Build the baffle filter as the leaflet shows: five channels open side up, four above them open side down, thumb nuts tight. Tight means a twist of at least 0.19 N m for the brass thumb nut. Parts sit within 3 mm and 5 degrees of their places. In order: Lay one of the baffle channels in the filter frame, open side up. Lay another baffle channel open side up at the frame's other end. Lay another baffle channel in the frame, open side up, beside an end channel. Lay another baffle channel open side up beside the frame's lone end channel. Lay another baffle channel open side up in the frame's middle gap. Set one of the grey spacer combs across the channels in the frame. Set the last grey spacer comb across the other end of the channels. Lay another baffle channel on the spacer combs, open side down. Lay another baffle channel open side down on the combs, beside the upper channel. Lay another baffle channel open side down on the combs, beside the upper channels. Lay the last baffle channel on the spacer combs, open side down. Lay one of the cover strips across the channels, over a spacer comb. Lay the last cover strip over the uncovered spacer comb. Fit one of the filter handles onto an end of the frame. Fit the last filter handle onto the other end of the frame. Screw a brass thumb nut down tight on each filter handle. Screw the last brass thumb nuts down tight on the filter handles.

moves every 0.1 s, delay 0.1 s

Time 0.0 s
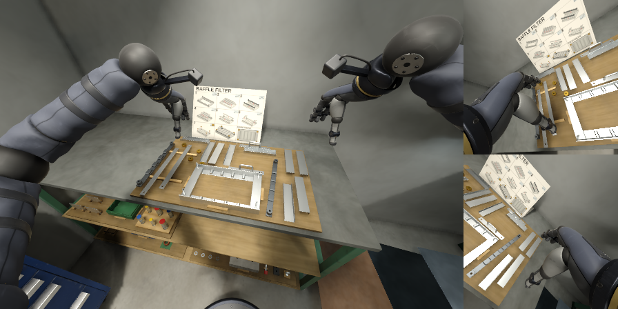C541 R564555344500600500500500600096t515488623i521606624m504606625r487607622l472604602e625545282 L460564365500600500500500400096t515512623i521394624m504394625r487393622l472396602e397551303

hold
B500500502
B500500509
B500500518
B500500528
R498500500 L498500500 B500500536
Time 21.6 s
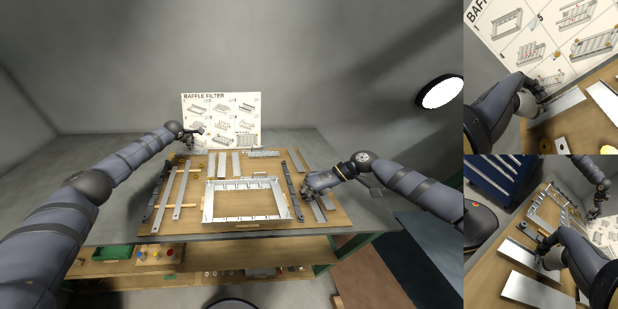C541 R575629336488599499401488497000t515541624i518552626m507552624r490540563l479539557e631572268 L448623412500599512504512401012t515467625i524440625m506440625r490460566l478461560e414576309

R498486500i501483493m498488494l501500498
R488477499m498489494r500500497l500500498
R477471499499500500500r500500497l500500498
R465470500i495488494l500500498e494494515
R456474501498499500500i494491495m498486492r500501497l500501498e491495520
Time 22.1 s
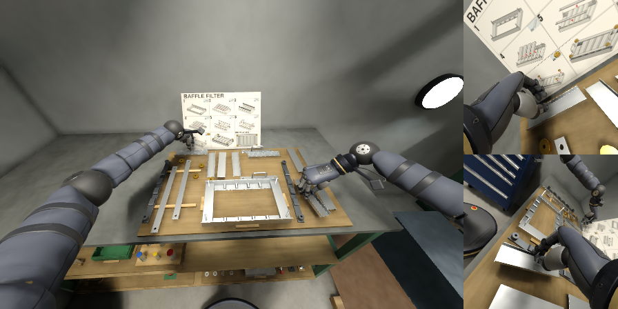C541 R566617336488599499401488497000t514540624i526548625m507553625r490540559l479539554e630570271 L448623412500599512504512401012t515467625i524440625m506440625r490460566l478461560e414576309

R452479501
R451484500498499501500t505528487i495488495l500501499
R452492500
R455501500499500500500i495485494m501488493r500501499l500501499
R467512500499500500500
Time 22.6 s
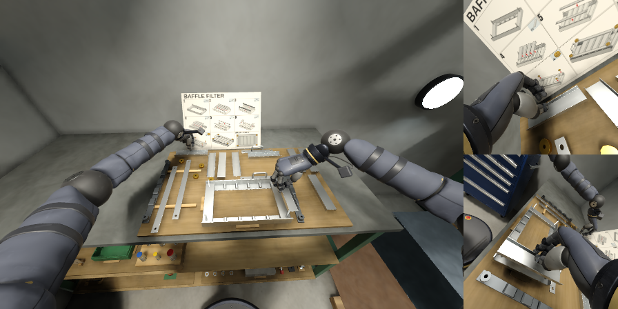C541 R540611336488599495401488496000t514541624i523552626m503552625r490541557l478541552e621572284 L448623412500599512504512401012t515467625i524440625m506440625r490460566l478461560e414576309

R480519500
R491518500i500481491m504490495r499502499
R496511500500500500500
R499505499
hold
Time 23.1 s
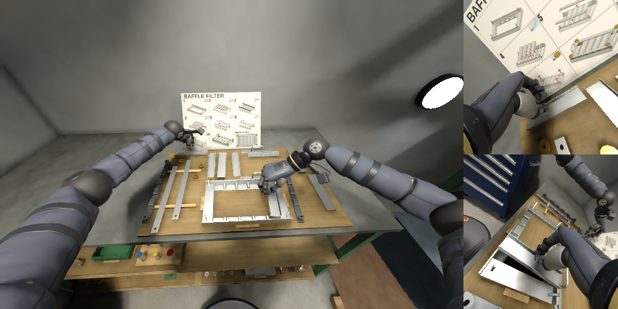C541 R534618336488599494401488496000t516541624i521552626m508551625r490543556l478541551e618576286 L448623412500599512504512401012t515467625i524440625m506440625r490460566l478461560e414576309

Rt502527487i498484493m497489494
hold
hold
Rt502528486i496487494m496488492
R500500500 L500501500
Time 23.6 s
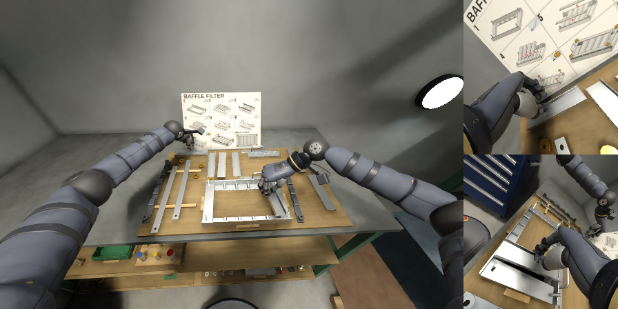C541 R534618336488599494401488496000t515540624i525551626m508552625r490543556l478541551e618576286 L448623412500599512504512401012t515467625i524440625m506440625r490460566l478461560e414576308

R499500500501501498500e501495501 L500502500
R499500500503502496500 L500504500
R499499500503502496500 L500505500
R499501500 L500505500
R499502500501500499500 L500505500
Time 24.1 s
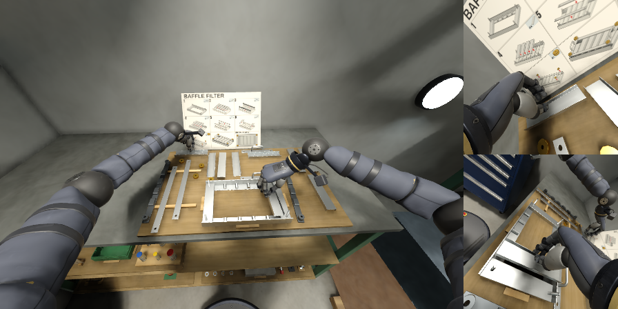C541 R534618336493600498400493499000t515541624i524551626m505553625r490543556l478541551e619574287 L448625412500599512504512401012t515467625i524440625m506440625r490460566l478461560e415577309

R500504500 L500506500
R500504500 L499506500
R500504500 L499506499
R500503501t504527487i496486494m500488494 L500506499
R500504501 L501504500e500498500
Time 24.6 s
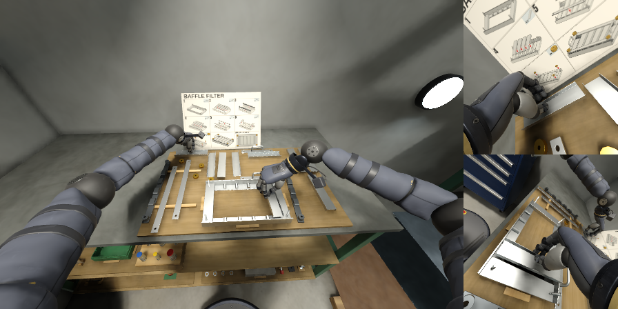C541 R534621336493600498400493498000t515541624i525551626m506553625r490543556l478541551e618574287 L447628412500599512504512401012t515467625i524440625m506440625r490460566l478461560e415579308

R500505501
R500505500501500500500i494488494m497486492 L500501500
R500505499502500500500
R500505498503500500500
R500506499503500500500t505528486m499487493
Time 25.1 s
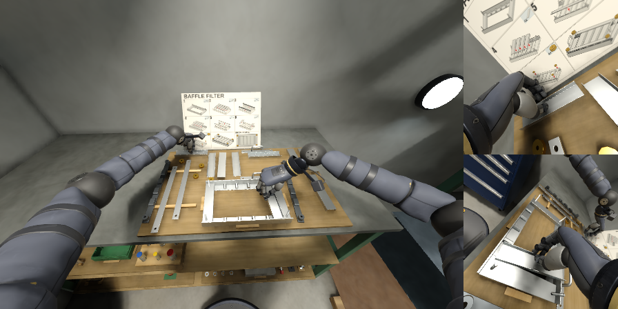C541 R534623337493600501400493498000t514541624i527550625m505553625r490543556l478541551e619575286 L448629412500599512504512401011t515466624i524440625m506440625r490460566l478461560e415578309

R501507499502500500500
R501509500
R501500500t505526487i493486494
hold
R500499501 Lt500501500
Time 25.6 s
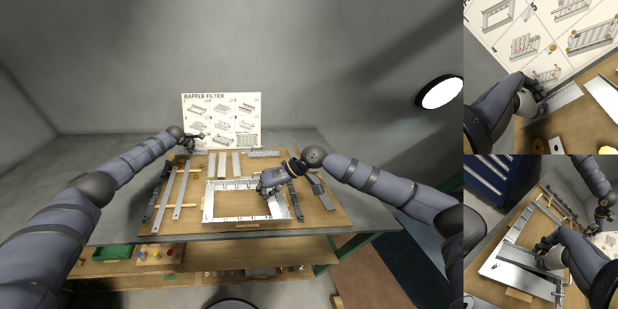C541 R534623336493600503400493498000t515542623i526552626m505554626r490543556l478541551e619576285 L448629412500599512504512401012t515466624i524440625m506440625r490460566l478461560e415578309

Rt506525488i494484493m500485492
hold
hold
R500501500
R501503500500501500500
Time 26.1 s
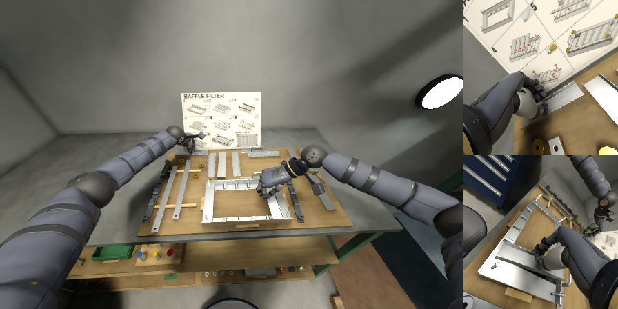C541 R534623336493600503400493498000t516542623i525551626m508553625r490543556l478541551e619576285 L448629412500599512504512401012t515467624i524440625m506440625r490460566l478461560e415578309

R501504500
R501505501 Lt501501500
R500506501
R500506500
R500506500
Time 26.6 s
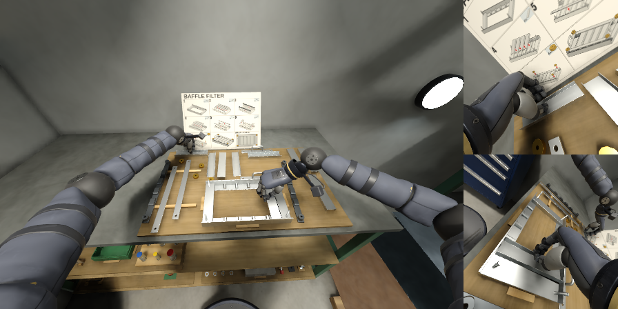C541 R534626336493600503400493499000t516542623i525552626m508553626r490543556l478541551e619577285 L448629412500599512504512401012t515467624i524440625m506440625r490460566l478461560e415578309

R500506500m496485491
R500506500
hold
Ri494483492m495484490 Lt500500501
hold
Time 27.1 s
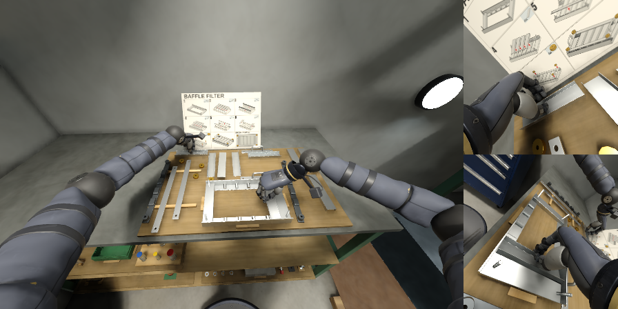C541 R534628337493600503400493499000t516542623i526552626m509554626r490543556l478541551e619577285 L448629412500599512504512401012t515467624i524440625m506440625r490460566l478461560e415578309

hold
R500500499
R500498499 Lt500501500
R501493500
R500488500
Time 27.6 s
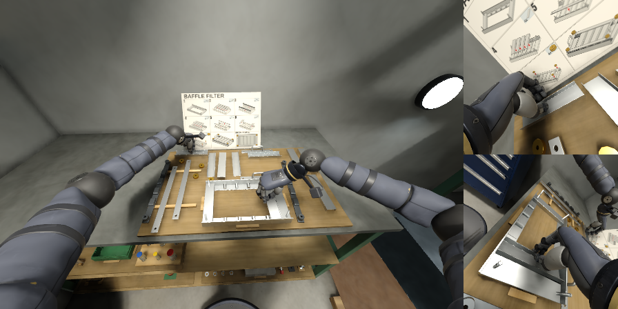C541 R534626336493600503400493499000t517542623i527551626m509553626r490543556l478541551e619577285 L448628412500599512504512401012t515467625i524440625m506440625r490460566l478461560e415578309

R500485500
R500485501t505526487i492485493
R500487501
R500490500
R500493500
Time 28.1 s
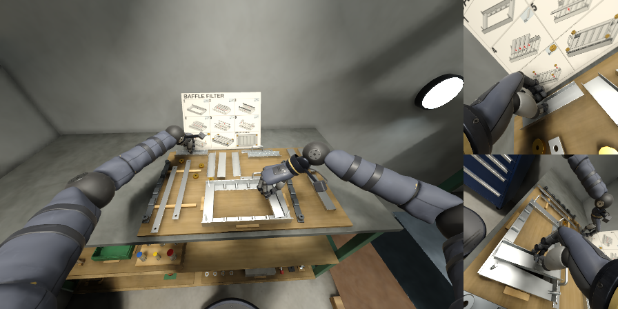C541 R534619336493600503400493499000t517540624i528550625m509553625r490543556l478541551e620575285 L448629412500599512504512401012t515467625i524440625m506440625r490460566l478461560e415578309

R500495500
Rt506527487i492487494
hold
hold
Ri496483492m497487492
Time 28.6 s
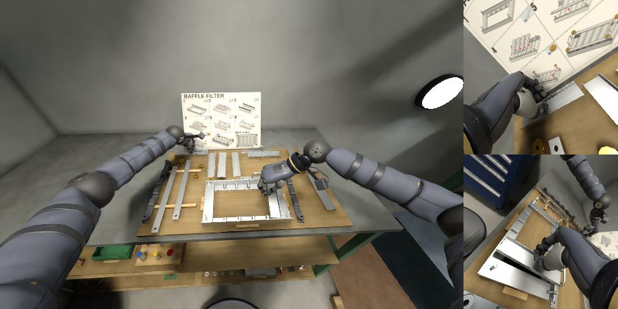C541 R534618336493600503400493499000t517540624i522552626m508551624r490543556l478541551e620574285 L448629412500599512504512401012t515467625i524440625m506440625r490460566l478461560e415578309

R499500501498502500500
R499500501497503501500m498489494
R500500501497503501500m500491496 Lt501501500
R500501500497503501500
R500501500497503501500
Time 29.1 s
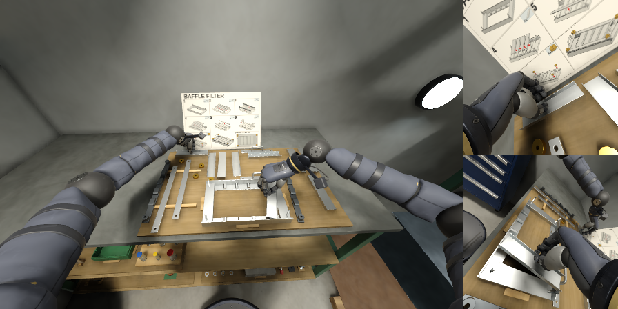C541 R534618336492600499400492504000t517541624i521552626m505550624r490543556l478541551e620574285 L448629412500599512504512401012t515467624i524440625m506440625r490460566l478461560e415578309

R500500501497503501500
R500500501497503501500t505527487m500491494 Lt500501500
R500501501497502501500
R500502501
R500503500
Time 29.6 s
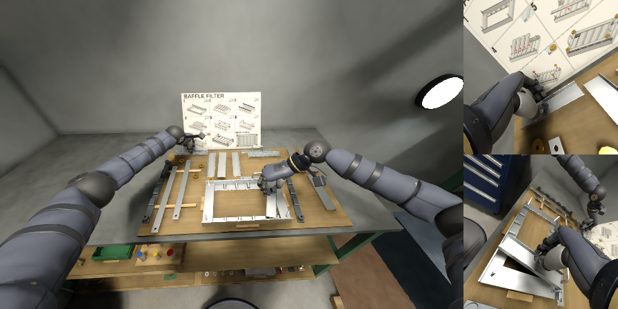C541 R534619337490599495401490508000t516541624i521552626m503551624r490543556l478541551e619575285 L448629412500599512504512401012t515467624i524440625m506440625r490460566l478461560e415578309

R500505499t504527487m502492496
R500505500
R500504502
R500504502m500490494
R500504501501500500500
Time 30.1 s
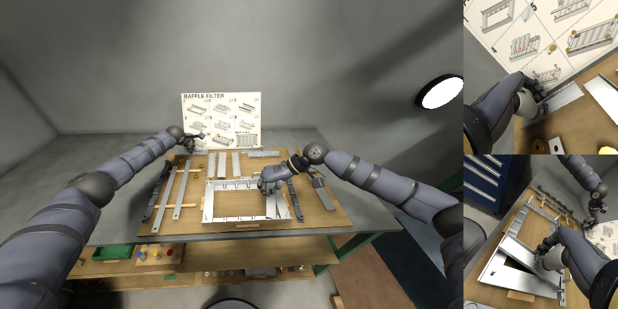C541 R534621337490599495401490508000t516541624i521552626m506551625r490543556l478541551e619576285 L448629412500599512504512401012t515467624i524440625m506440625r490460566l478461560e415578309

R500505500
R500505499502500500500
R500505498503500500500t503527487m498489494e503498497
R500505498504500500500
R500507498
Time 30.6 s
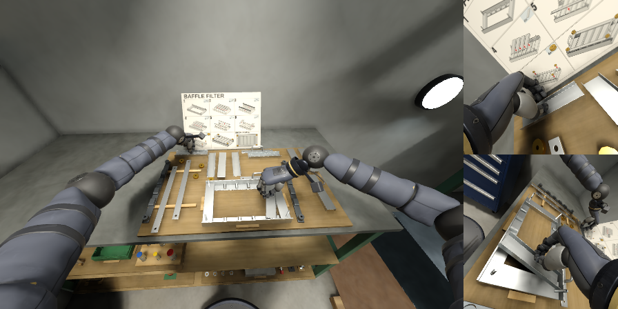C541 R534623337490599499401490508000t516542623i521553626m505552625r490543556l478541551e620576284 L448629412500599512504512401012t515467624i524440625m506440625r490460566l478461560e415578309

R500508499t502525488
R500500500
R501498500t502523489i498480491 Lt500500501
hold
hold
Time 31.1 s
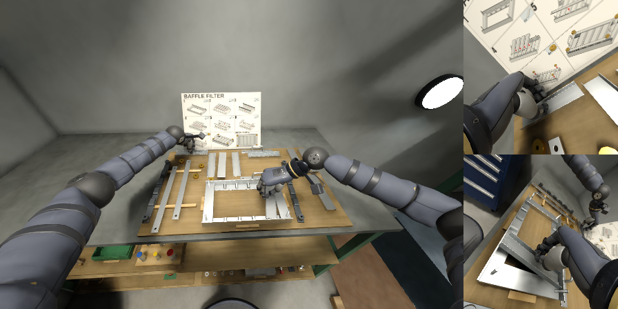C541 R534624337490599500401490507000t515542623i523553626m505553626r490543556l478541551e620576284 L448628412500599512504512401012t515467625i524440625m506440625r490460566l478461560e415578309

Ri497483493
hold
hold
R500499499i496485493m500487492 Lt500501500
R500497499
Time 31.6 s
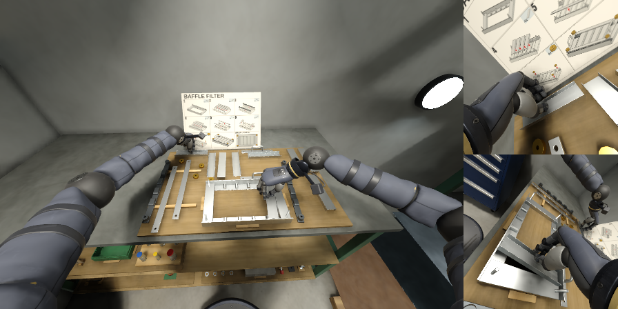C541 R534623337490599500401490508000t515541623i525552626m505553626r490543556l478541551e620576284 L448628412500599512504512401011t515466625i524440625m506440625r490460566l478461560e415578309

R500493500i495487494 Lt500501499
R500490501t502526488i494491496
R499490501
R499491500t503526488i496487494
R500494500
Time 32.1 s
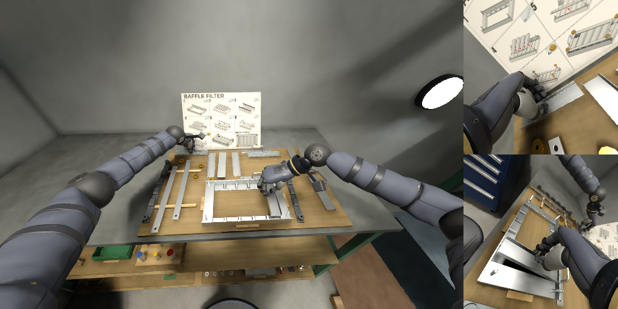C541 R534619337490599500401490507000t514541624i524552626m505552625r490543556l478541551e620575284 L448629412500599512504512401012t515467624i524440625m506440625r490460566l478461560e415578309

R500496500 L500500500
R500498500
Lt501500501
hold
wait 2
R500500500501499500500
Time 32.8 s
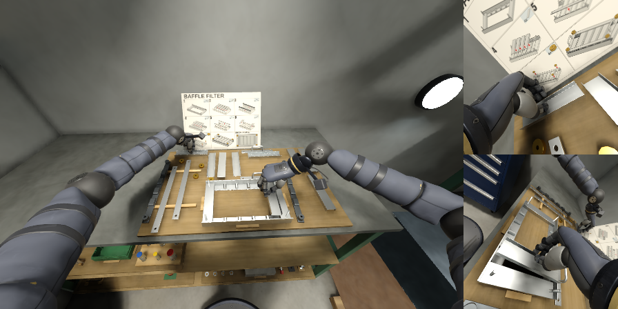C541 R534618337490599500401490507000t514541624i525551626m505552625r490543556l478541551e621574284 L448629412500599512504512401012t515467625i524440625m506440625r490460566l478461560e415578309

R500500499501497501500
R500500498501496501500
R500500498501497500500
R500501498501498500500
R500503499
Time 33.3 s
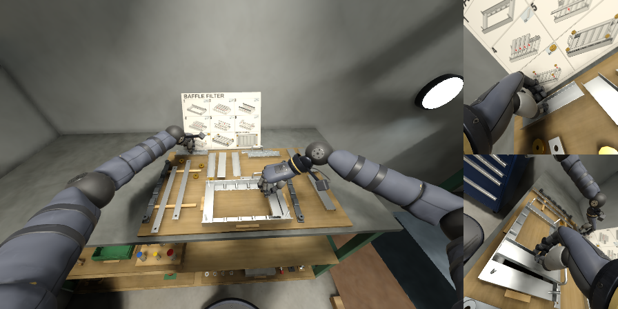C541 R534618336489599501401489502000t514541624i525551626m505552625r490543556l478541551e621575284 L448629412500599512504512401012t515467625i524440625m506440625r490460566l478461560e415578309

R500504500
R500504501 Lt500501500
R500504501
R500504502t504526488i495486494
R500504501
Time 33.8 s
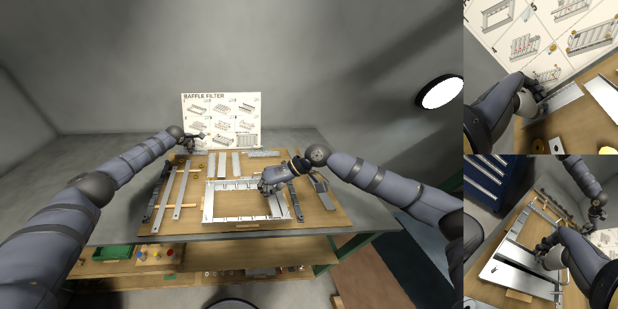C541 R534621336489599501401489502000t514541624i524551626m505552625r490543556l478541551e620576284 L448629412500599512504512401012t515467624i524440625m506440625r490460566l478461560e415578309

R500505500501500500500
R500505499502500500500i497484492
R500505499503500500500
R500505499503500500500
R500505499503500500500i498482492
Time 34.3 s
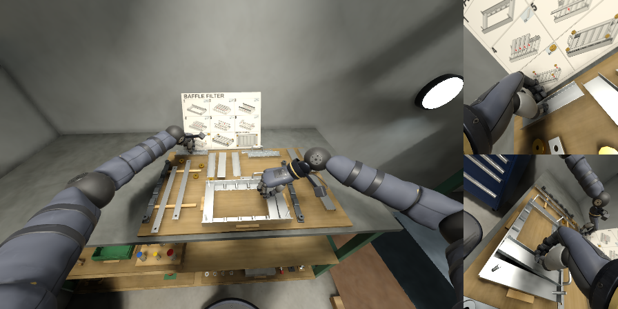C541 R534624336488599505401488501000t514541624i520552625m505552625r490543556l478541551e621577282 L448629412500599512504512401012t515467624i524440625m506440625r490460566l478461560e415578308

R500505499
R500505500
R500505500i496487494
R500505500
R500506500i495489495
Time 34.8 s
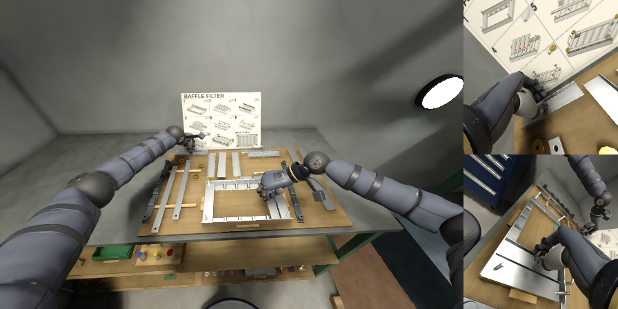C541 R534627336488599507401488501000t516540624i527550625m505552625r490543556l478541551e621578282 L448629412500599512504512401012t515467624i524440625m506440625r490460566l478461560e415578309

R500506500
R500504500
hold
Ri494487495
Lt500501499
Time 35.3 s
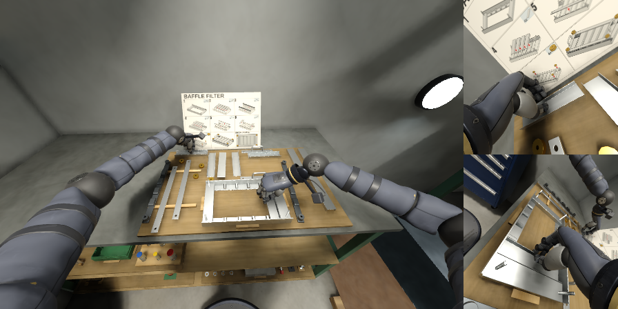C541 R534628336488599507401488501000t515540624i525551626m505552625r490543556l478541551e621579282 L448629412500599512504512401012t515467624i524440625m506440625r490460566l478461560e415578309

Rt503525488i495487494m500488493 Lt500499500m500501500
Rt502512496i499494498m500494497 Lt500496500i500504500m500505500
R500500500t501500500i502500500m499500500 Lt500497500
Rt500498500i501503500m498501500 Lt500496500i500505500m500505500
R500499500t500497500i501502500m500503500 Lt500496500i500505500m500505500
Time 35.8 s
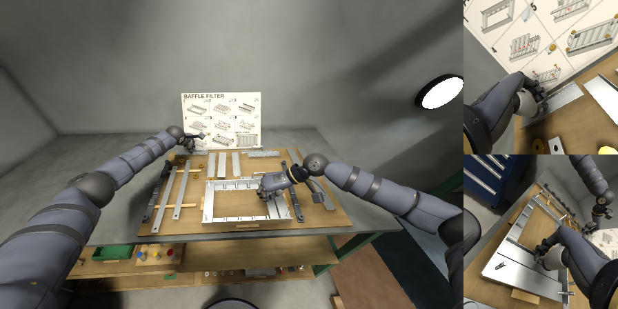C541 R534628336488599506401488501000t515538624i525552626m505554625r490543556l478541551e621579282 L448629412500599512504512401004t515463624i524444625m506445626r490460566l478461560e415578308

Rt500497499i500504499m500504499 Li500505500m500503500
R500499500t500495500i501509500m500506500r500498502l500499502 Lt500496500i500505500m500500499
R500494500t500495500i499506498r500499504l501497503 Lt500499500i499501500m500502499
R500487500t500498501i499507500r501497505l501498505 Lt501488495i498505497m500507496r500500498l501500498
R501482509500506500500i499503500r500499506l501499503 Lt503478490i497511495m499512494r500500497
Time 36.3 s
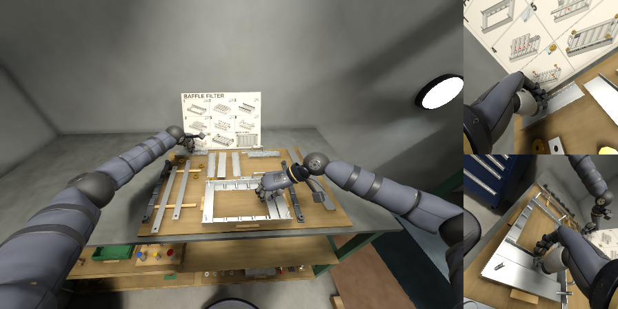C541 R534625336488599507401488501011t515533624i524558625m506560625r490541559l479539554e621578282 L448629412500599512504512401000t515461624i524447626m506447625r490460566l478461559e415578308

R503480522499515501500t500501500m501501500r500500504l500500502e501488504 Lt504472486i497514493m499514492l501500497
R506482534499523502500r500500504l500500502 L500495500r500500497
R507486542500528502500r500500502 L500488500t503474487r500500497l501500498
R507490545500531502500r500500502 L506481491500505500500l501500498
R507491546500531502500r500500502l501500502 L514476478500514499500t503473487r500500497l500500498
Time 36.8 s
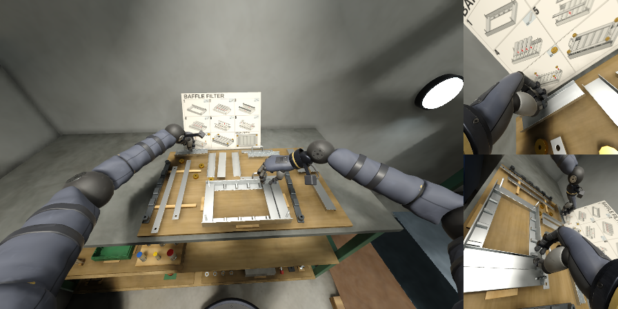C541 R537617354489599510411486543012t515534624i524560625m507561625r490540565l478539557e620573285 L449625410500599512501512401000t515460624i526449625m501449624r490460561l479461556e413577308

R506494545500531502500 L521477464500522499500
R506497545500531502500r500500501 L526481455500527499500r500499497l500500498
R506502545501532502500l500500501 L530485451499529499500
R507508545502532502500 L531486450498530499500t502473487m503513493r500499498l500499498e476495485
R507513544502531501500 L531486449498530499500e480494487
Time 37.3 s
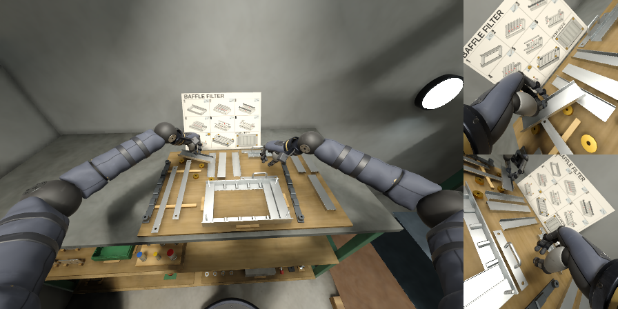C541 R541617379492599515450483585012t515534624i524560625m507561625r490540566l479539559e612575293 L463615387506599511455512412000t515460624i526449625m503449624r490459558l479460553e397575299

R506514543501529501500 L530487449499530498500e485497489
R504512537501525501500 L530491448499531498500i494513494m498512494r500499499l500499499e490500492
R504511530502521501500 L530495448498531499500
R503508521502516500500 L530496448498530499500
R502505513501510500500 L530497448498530499500m503512492r499499499l500499499
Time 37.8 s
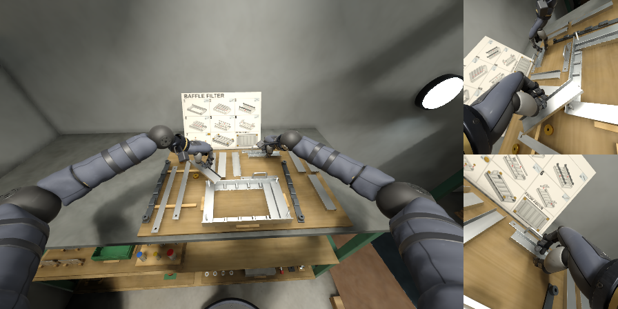C541 R544622398497598519490481598012t515534624i524561625m507561625r490540566l479539560e599580302 L479610359512599504415512449000t514459624i521447625m502450624r490458557l478459552e392575295

R501503507501505500500 L529498448498530499500
L528499450498529499500
L522506460499523499500
R500500499500500499500 L515517473499516500500t502473487m502510494r500499500e506508502
Re500497501 L508520485499509500500
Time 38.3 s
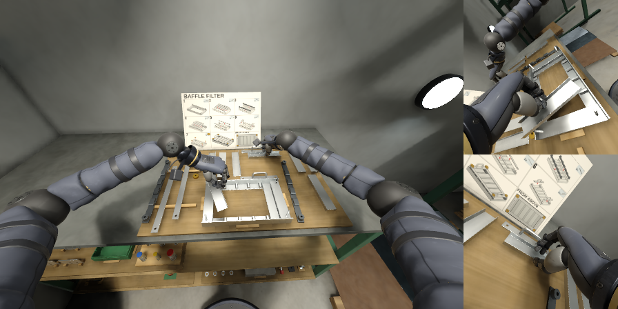C541 R544623400499598519494480598012t515534624i524561625m507561625r490540566l479539560e597580303 L491613336512599497401512491000t514460624i520447625m503450624r490458556l478458551e395579296

R499499500 L504515493499504500500
L502509497
hold
hold
Lt501474487i499516492m503511494
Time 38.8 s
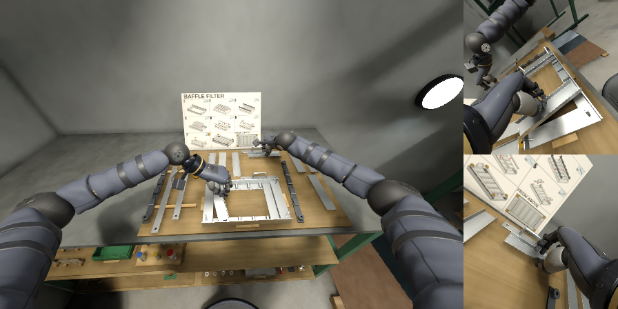C541 R544623400499598519494480598012t515534624i524561625m507561625r490540566l479539560e597580303 L493618334512599496401512494000t514459623i520446625m502451623r490457556l478458551e396581296

L500500500499501499500
L500500500498503499500
L500501500497505498500t500474487m500509495
L500501501496506498500m500508496
L500500501494508498500
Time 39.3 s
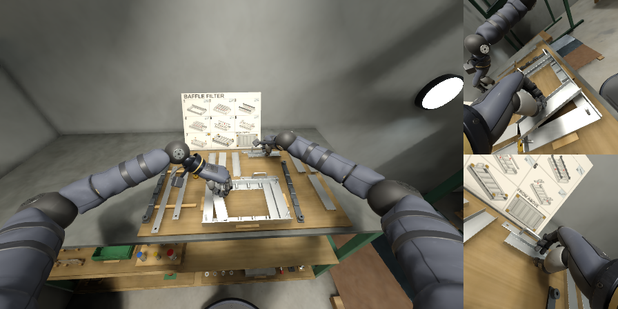C541 R544623400499598519494480598012t515534624i524561625m507561625r490540566l479539560e597580303 L493618334514599491401514500000t514459623i517447624m505450624r490457556l478458551e398582297

L500499501494509497500
L500500501495508497500t499474487i503515493m500510495
L500500500495508498500
L500500500495507499500
L500500501496505499500i501513494
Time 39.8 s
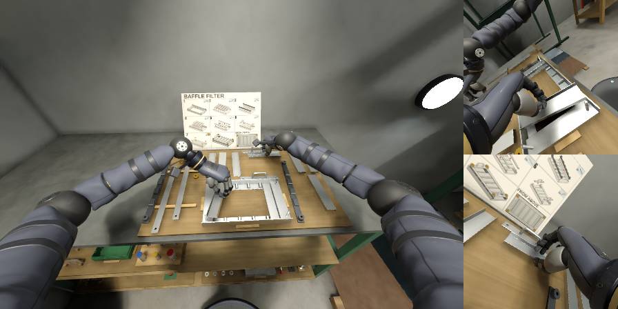C541 R544623400499598519494480598012t515534624i524561625m507561625r490540566l479539560e597580303 L493618334516596478403519514000t514460623i520449624m509448625r490457556l478458551e403584300

L500500501498503499500t499474487i500512495
L500500500499502499500
Li497509496
hold
Li498511495m496512493
hold
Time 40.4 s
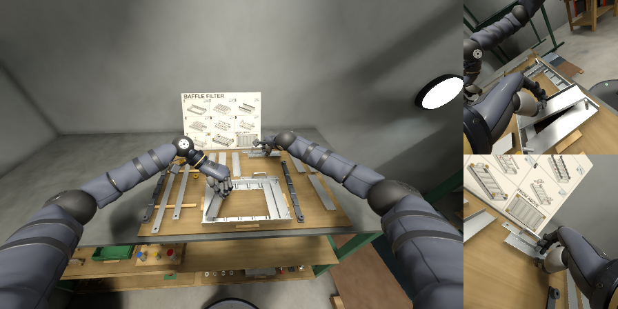C541 R544623400499598519494481598012t515534624i524561625m507561625r490540566l479539560e597580303 L493618334517596476404521516000t514459623i524448625m508448625r490457556l478458551e404585300

R500500500
R500502500 L500500502500499502500
R500503501 L500501503500497503500t501474488i497510496m501513493
R500504501 L500500503500496503500
R500505500 L500500504500496502500
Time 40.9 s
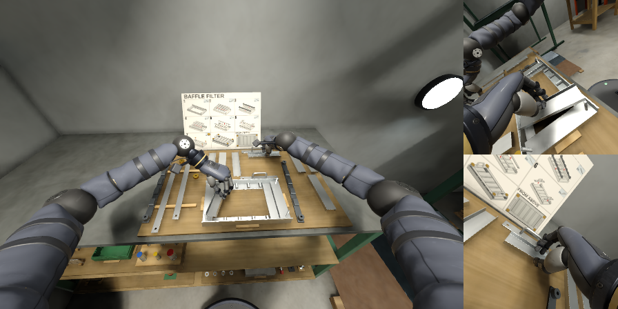C541 R544624400499598520494480598012t515534624i524561625m507561625r490540566l479539560e597580303 L493619334515596476403518514000t513459623i524448625m504448625r490457556l478458551e404584301

R500505500 L499500504501497502500
R500505501 L499501504501497503500
R500506501 L499501505500496503500t502475488i497512495m499515491
R500501501 L500500501500500500500
R500498501
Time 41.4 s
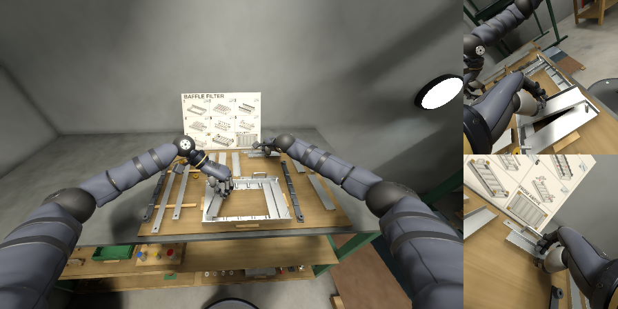C541 R544626400499598520494480598012t515534624i524561625m507561625r490540566l479539560e596581303 L493619335512596476401514509000t514459623i524448625m508447626r490457556l478458551e404583301

hold
hold
hold
L500500501
hold
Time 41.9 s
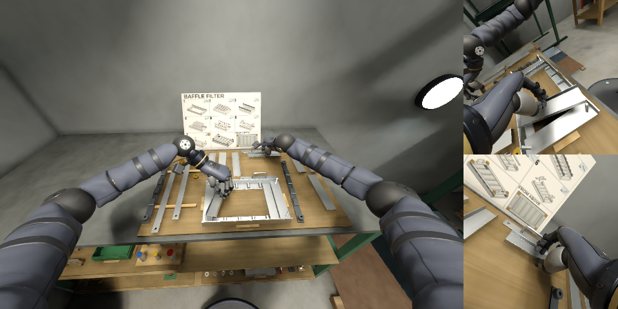C541 R544625400499598520494480598012t515534624i524561625m507561625r490540566l479539560e596581303 L493619335513596476402515510000t514459624i524449625m509448625r490457556l478458551e404584301

L500500502500498501500t502475488i497510495m496515491
L500500505500496503500
L499500507501494504500
L499501508501494504500
L499501500499502498500
hold
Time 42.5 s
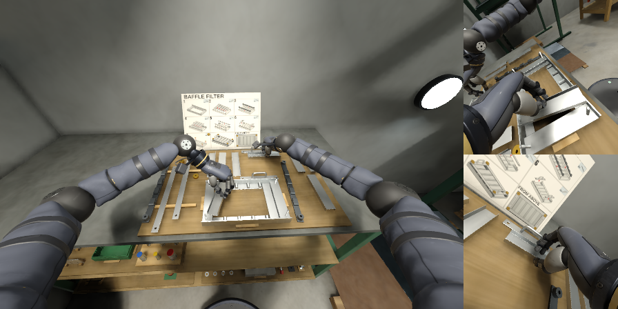C541 R544625400499598520494480598012t515534624i524561625m507561625r490540566l479539560e596581304 L493619336510597477401511504000t514458623i525448625m505446626r490457556l478458551e404583302

L499501501500502499500
Lt504475488
hold
hold
hold
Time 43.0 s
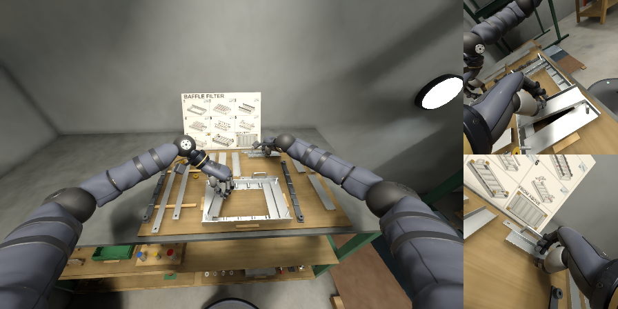C541 R544625400499598520494480598012t515534624i524561625m507561625r490540566l479539560e596581303 L493619335511596476401514508000t514459623i525448625m505447625r490457556l478458551e404583301

R500501500 L499500501
R500503500
R500505500
R500505500
R500505500
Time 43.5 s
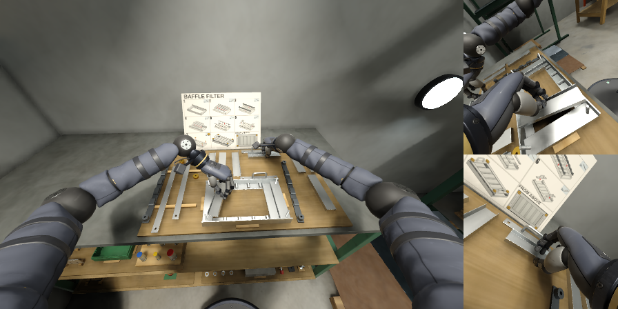C541 R544627400499598519494481598012t515534624i524561625m507561625r490540566l479539560e596582303 L493619335511596476401514508000t514459623i525448625m505447625r490457556l478458551e404583301

R500505500
R499505501
R500503501
R500501500
Lt504476488i496512495m500516490
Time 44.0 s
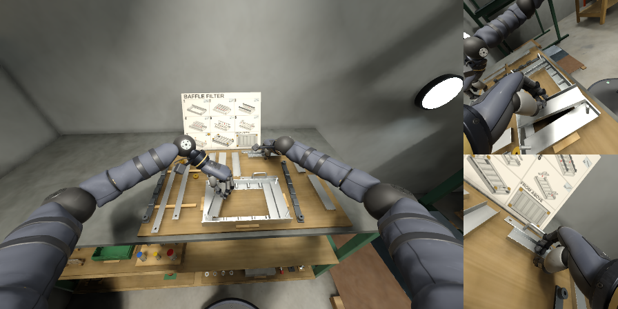C541 R544629400499598519494481598012t515534624i524561625m507561625r490540566l479539560e596582302 L493619335511596476401514508000t514459623i525448625m505447625r490457556l478458551e404583301

hold
hold
hold
L499499501
hold
L500499501
